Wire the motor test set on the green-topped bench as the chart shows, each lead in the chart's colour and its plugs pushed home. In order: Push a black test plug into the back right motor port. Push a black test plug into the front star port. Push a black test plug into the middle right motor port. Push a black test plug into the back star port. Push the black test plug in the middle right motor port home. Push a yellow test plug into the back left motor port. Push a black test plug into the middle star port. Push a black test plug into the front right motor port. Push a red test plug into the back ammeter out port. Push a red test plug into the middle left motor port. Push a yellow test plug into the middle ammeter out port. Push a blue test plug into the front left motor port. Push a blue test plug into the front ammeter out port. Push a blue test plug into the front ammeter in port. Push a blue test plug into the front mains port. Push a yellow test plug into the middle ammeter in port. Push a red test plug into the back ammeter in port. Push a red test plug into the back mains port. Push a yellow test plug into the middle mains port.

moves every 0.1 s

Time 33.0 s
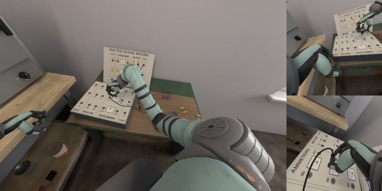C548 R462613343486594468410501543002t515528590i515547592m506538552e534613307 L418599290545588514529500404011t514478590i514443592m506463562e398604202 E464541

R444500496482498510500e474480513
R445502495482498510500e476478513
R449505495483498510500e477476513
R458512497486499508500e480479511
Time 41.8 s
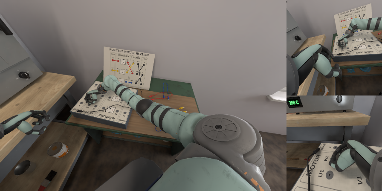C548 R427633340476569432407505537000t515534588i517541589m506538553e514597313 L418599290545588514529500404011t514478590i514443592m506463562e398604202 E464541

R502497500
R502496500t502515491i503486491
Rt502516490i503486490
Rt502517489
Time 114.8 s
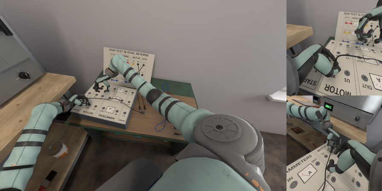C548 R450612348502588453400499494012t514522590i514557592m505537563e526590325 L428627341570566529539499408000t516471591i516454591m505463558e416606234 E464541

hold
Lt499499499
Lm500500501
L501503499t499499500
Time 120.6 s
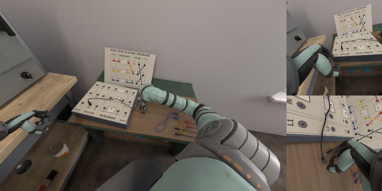C548 R513635341523595479460529587012t514522590i514557592m505537563e584600313 L420599291545588514529500404011t514478590i514443592m506464562e389594198 E464541

R518499496500503500500 L514499504500503500500e504505511 B508505511
R522498495500503500500 L518498504500503500500 B510506514
R526498494500503500500 L521498504500503500500 B511507516
R528499493500503499500 L522499504500503500500 B511508517
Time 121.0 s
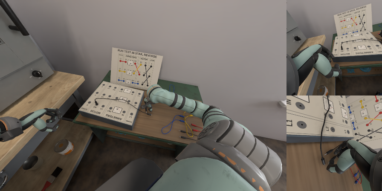C548 R524635338521595478464528589012t514522590i514557592m505537563e595597308 L429599293546588511524500403011t514478590i514443592m506464562e391595203 E464541

R528499492500504499500 L522499503500504500500 B511508517
R526498492500504500500 L521498503501504499500 B511508516
R524498493500503500500 L519498503501503500500 B511507515
R520499494500502499500e515495486 L517499502500502500500 B509506513
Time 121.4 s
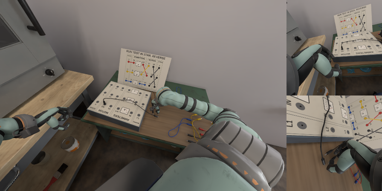C548 R534635336520595477468528591012t514522590i514557592m505537563e604592302 L437599295546588510520500402011t514478590i514443592m506464562e392596209 E464541

R516499495500502499500 L513498502500502500500 B507504510
R512499495 L510498500 B505503507
R507499497
hold
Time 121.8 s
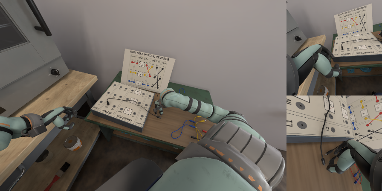C548 R539635334521595477470529591012t514522590i514557592m505537563e608591298 L441600296546588509518500402011t514478590i514443592m506464562e394596211 E464541

hold
hold
L500499499
hold
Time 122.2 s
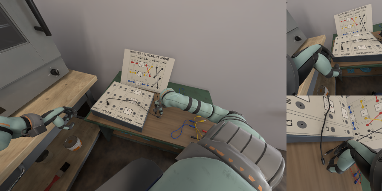C548 R539635335521595477470529591012t514522590i514557592m505537563e608591298 L441600296546588509518500402011t514478590i514443592m506464562e393596211 E464541

hold
R500500498500500499500
R501509497502498495500
R502519495504496490500
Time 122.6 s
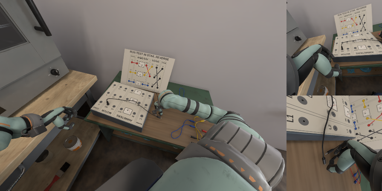C548 R540639334526594479470529591012t514522590i514557592m505537563e607592299 L441600296546588509518500402011t514478590i514443592m506464562e393596211 E464541

R503523493505496489500
R503523494504496491500
R505519495502497495500
R505513496501499498500
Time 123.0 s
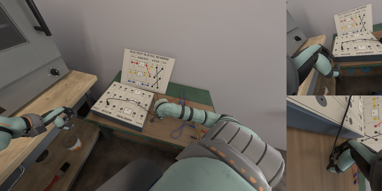C548 R542648332538591485469528591012t514522590i514557592m505537563e605596297 L441600296546588509518500402011t514478590i514443592m506464562e393596211 E464541

R504505497
R501500498
hold
hold
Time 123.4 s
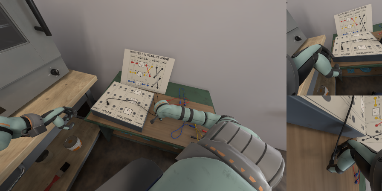C548 R542649332538591485469528591012t514522590i514556592m505537563e605597296 L441600296546588509518500402011t514478590i514443592m506464562e393596211 E464541

R500499500t500501500i500499500
Rt501504500i501495500
hold
Rt500504500i500495500
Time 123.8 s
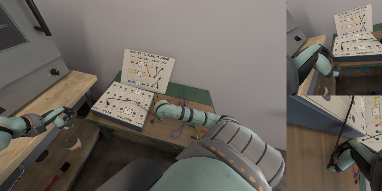C548 R542649332538591485469528591006t515525590i515552592m505537563e605597296 L441600296546588509518500402011t514478590i514443592m506464562e393596211 E464541

Ri500495500
Ri501495500
Rt500502500i501495500
Rt500500499i500498499
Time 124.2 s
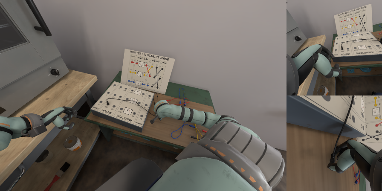C548 R542649332538591485469528591003t514527591i516548592m505537563e605597296 L441600296546588509518500402011t514478590i514443592m506464562e393596211 E464541

Rt501504498i501496497m500500498
Rt501508496i501492495m500500497
Ri501492495
Rt501510496i502491495m500500497
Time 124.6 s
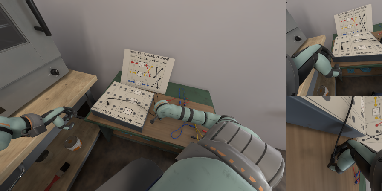C548 R542649332538591485469528591002t515527590i515547591m505537560e605597296 L441600296546588509518500402011t514478590i514443592m506464562e393596211 E464541

hold
Rm500500497
Ri500490495
hold
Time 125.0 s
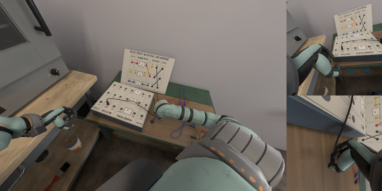C548 R542649332538591485469528591002t514528590i516547592m505537557e605597296 L441600296546588509518500402011t514478590i514443592m506464562e393596211 E464541

Rm500500498
hold
hold
Rt502510495m500500498
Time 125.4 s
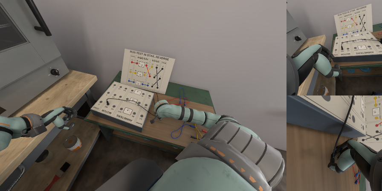C548 R542649332538591485469528591002t514527590i516547592m505537555e605597296 L441600296546588509518500402011t514478590i514443592m506464562e393596211 E464541

hold
hold
hold
R499486500 L496496512500503503500
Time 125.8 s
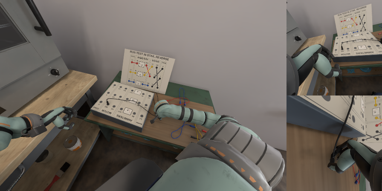C548 R542649332538591485469528591002t515527590i515547592m505537554e605597296 L441599297546588508517500401011t514478590i514443592m506464562e393596211 E464541

R497472501500500502500 L492494526499506506500
R491462507500501505500 L488492539499509509500
R485455512500501508500 L485490548500512511500e508480545
R481450514499500510500 L483489553500513513500e514478548
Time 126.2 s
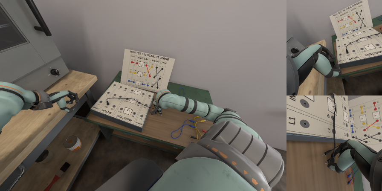C548 R537631336529594485467525591002t515527590i515547592m505537553e605591302 L434597315534594500501500400011t514478590i514443592m506464562e395589227 E464541

R478449515499500512500 L483489554501513514500
R473455518499500513500 L483489553502513513500
R468464522499500513500e479498523 L484491550503512512500
R461479527499500513500e469513520 L486498542503509511500
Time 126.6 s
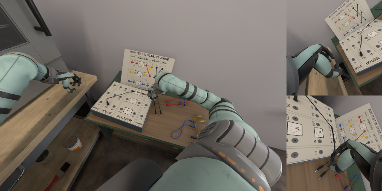C548 R523614345511598483463520591002t515527590i515547592m505537553e599586312 L426594338515599496482499402011t514478590i514443592m506464562e403576247 E464541

R455493530499499514500e462523516 L489506533503507508500
R453498531499499514500e459525513 L493512521503504505500
R453499531499499514500e457523511 L495513511502501503500
R453499531500499514500e457519509 L497508503
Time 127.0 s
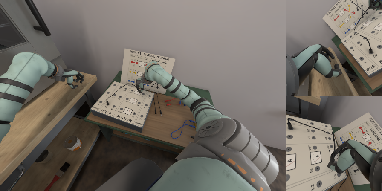C548 R502613359491597480458515589002t515527590i515547592m505537553e582594318 L423599347509600497477499403011t514478590i514443592m506464562e411573254 E464541

R454500531500499514500e456515508 L500501499501500501500
R454500531499498514500e455511507
R453501531499498514500
R453501531499499514500
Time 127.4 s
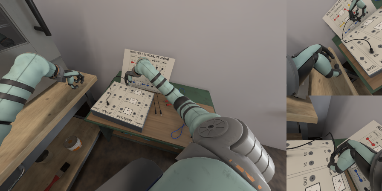C548 R480613374471593475453509588002t515527590i515547592m505537553e562598323 L423600347508600498477500403011t514478590i514443592m506464562e411573255 E464541

R454502531499499513500
R456505529499498513500
R460510526499498512500
R470518519500499509500
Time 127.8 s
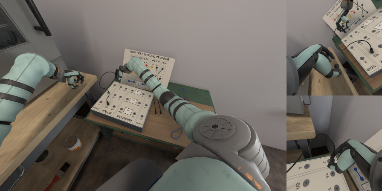C548 R462616387456585470448503586002t515527590i515547592m505537553e543595326 L424600347508600498477500403011t514478590i514443592m506464562e411573254 E464541

R481525512501500506500
R489523506501500504500
R493517503501500503500
R497510501
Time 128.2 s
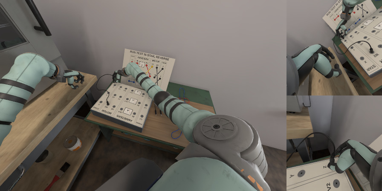C548 R456625390451582470448500585002t515527590i515547592m505537553e535594325 L424600347508600498477500403011t514478590i514443592m506464562e411573254 E464541

hold
hold
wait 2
R500498498
hold
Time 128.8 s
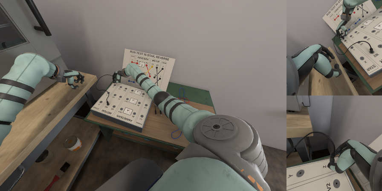C548 R456626391451582470448500585002t515527590i515547592m505537553e535594325 L423600347509600498477500403011t514478590i514443592m506464562e411573254 E464541

R500497497
hold
hold
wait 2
R501501498505500497500
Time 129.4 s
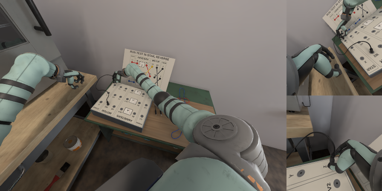C548 R456625390451582470448500585002t515527590i515547592m505537553e535594325 L424600347509600498477500403011t514478590i514443592m506464562e411573254 E464541

R502503498510500495500
R502502499508500497500
hold
hold
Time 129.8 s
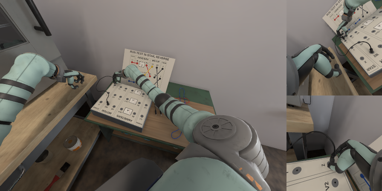C548 R457627391455587479448493585002t515527590i515547592m505537553e537596324 L424600347509600498477500403011t514478590i514443592m506464562e411573254 E464541

R500498498
hold
hold
R500499498499500500500
R500500499498500501500
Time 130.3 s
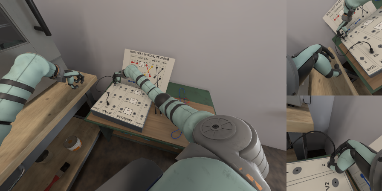C548 R457627391455587479448494585002t515527590i515547592m505537553e537596324 L424600347509600498477500403011t514478590i514443592m506464562e411573254 E464541

R500501499
R500503498
R500503498
R500502498
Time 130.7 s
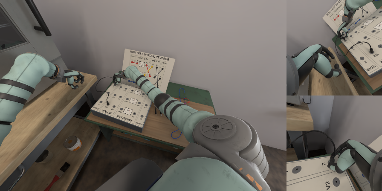C548 R457629391454586477448495585002t515527590i515547592m505537553e536596324 L423600347509600498477500403011t514478590i514443592m506464562e411573254 E464541

R500501498
hold
L500499499
hold
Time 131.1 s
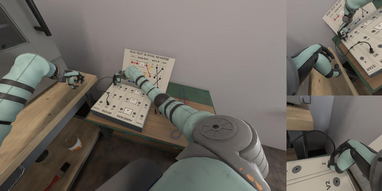C548 R457630391454586477448494585002t515527590i515547592m505537553e536596324 L423600347509600498477500403011t514478590i514443592m506464562e411573255 E464541

hold
R501501498t501512494i502489492m500501499
R501503498t502518490i504484488
R501504498i503483487
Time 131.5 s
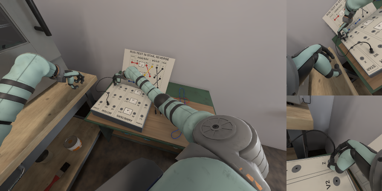C548 R457630391454586478448494585002t515527590i516547592m505538553e536597324 L423600347508600498477500403011t514478590i514443592m506464562e411573255 E464541

R501505498t502520489i503482487
R500505498
R500505498
hold
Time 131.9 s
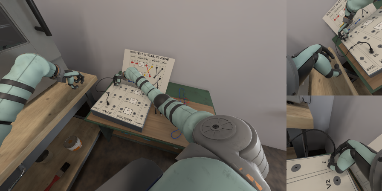C548 R457631391454586478448494585002t515527590i516547592m505538553e536597324 L423600347508600498477500403011t514478590i514443592m506464562e411573255 E464541

hold
R501502498t502518490i504484489
R501501498t501509496i502492496
R500499498t500499500i501500500
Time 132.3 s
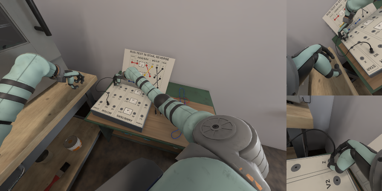C548 R457631391454586477448494585002t516527590i517547592m505538553e536597323 L423600347509600498477500403011t514478590i514443592m506464562e411573255 E464541

R500498498i500501500
R500495497t499498500i498502500
R500492497t500497500i499502500
R499489497t500496500i499503499
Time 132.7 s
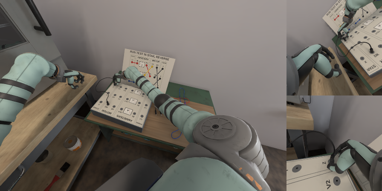C548 R457630390454586477448495585006t515525590i516549592m505538553e537597323 L424600347509600498477500403011t514478590i514443592m506464562e411573254 E464541

R499489497t500498500
R499491498t500501500
R499493498i500503500m500499504
Rm500498506
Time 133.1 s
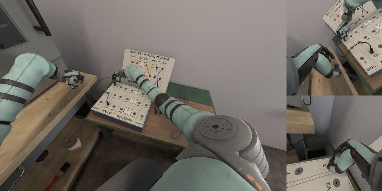C548 R456627390454586477448495585008t515524591i515552591m505538553e537596324 L423600347509600498477500403011t514478590i514443592m506464562e411573254 E464541

Ri500502500m500499507
Rm500500505
Rm500500504
Rt500503500i500497500m500500503
Rt499505500i500495500
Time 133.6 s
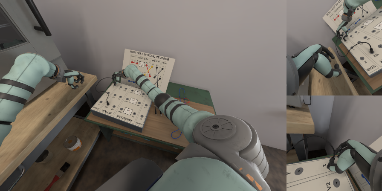C548 R456627390454586477448495585007t515525590i515553591m505536562e537596324 L423600347509600498477500403011t514478590i514443592m506464562e411573254 E464541

R501499499
Ri500497500
R500499498t500502500i500498500
Rt500497500i500499500
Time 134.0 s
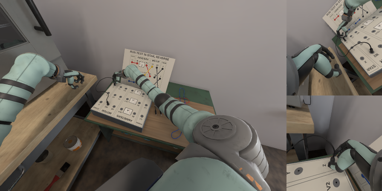C548 R457627390454586477448495585000t515530590i515549592m505536562e537596324 L423600347509600498477500403011t514478590i514443592m506464562e411573254 E464541

R500500498t501502498i501495498m500500499
R500501499t501507496i502491495m500500497
R500502499t501509496i502490495
R500503498i502491495m500500497
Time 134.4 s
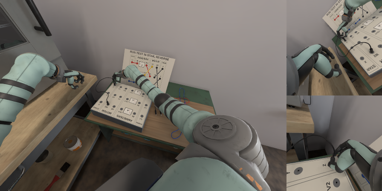C548 R456628390454586477448494585000t516530589i516547591m505536560e536596324 L423600347508600498477500403011t514478590i514443592m506464562e411573255 E464541

R500505498t500510496i501490495m500500497
R500506499t500509497i499491495
R500507499t499507498i496493496m500500497
R500508499t500506499
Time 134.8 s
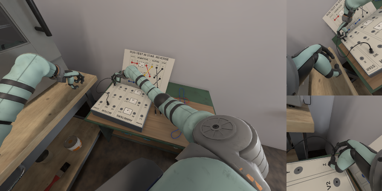C548 R456628391454586478448494585000t516531588i520546591m505536557e536596324 L423600347508600498477500403011t514478590i514443592m506464562e411573255 E464541

R500509499t500505499m500500497
R500508498i501493496
hold
Rt501507498i501492496m500501499
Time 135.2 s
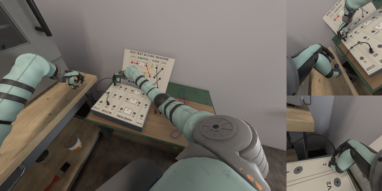C548 R456629391454586478448494585000t514530588i516547591m505536554e535596325 L423600348509600498477500403011t514478590i514443592m506464562e411573256 E464541

R501508499t502509497i502490495m500501499
Rt502511496i503489494
Ri503488494m500501499
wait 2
R501509499
hold
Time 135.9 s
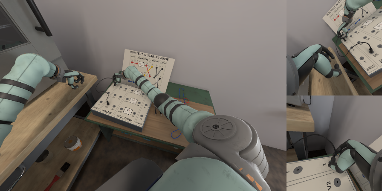C548 R456629391453586478448494585000t514530588i516547591m505538553e535596325 L423600348509600498477500403011t514478590i514443592m506464562e411573256 E464541

R500509499
hold
R500510498
hold
R501510497
R501510498
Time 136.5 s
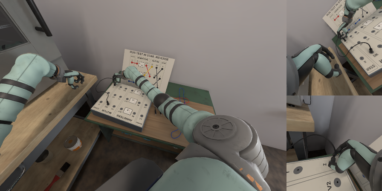C548 R456629391453586478448493585000t515530588i516547591m505538553e535596325 L423600348509600498477500403011t514478590i514443592m506464562e411573256 E464541

hold
hold
R501510499
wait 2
R500511499
hold
R500511498
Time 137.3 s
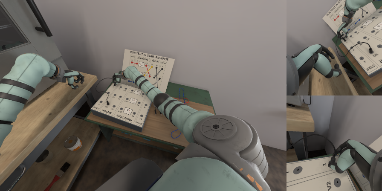C548 R456629392453586478448493585000t515530588i516547591m505538553e535596325 L423600348509600498477500403011t514478590i514443592m506464562e411573256 E464541

R501511497
Rt502513495i503487493
R501511498
hold
R501512499
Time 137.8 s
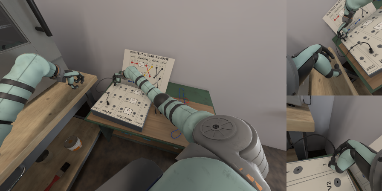C548 R456629391453586478448493585000t515530588i516547590m505538553e535596325 L423600348509600498477500403011t514478590i514443592m506464562e411573256 E464541

hold
hold
hold
R500500501500500500500
hold
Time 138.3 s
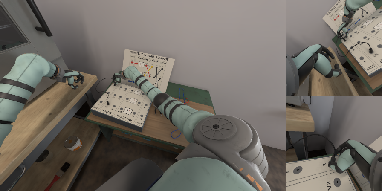C548 R456629392454586478448493585000t515530589i516546591m505538553e535596325 L423600348509600498477500403011t514478590i514443592m506464562e411573256 E464541

hold
hold
R500498499
R500498499
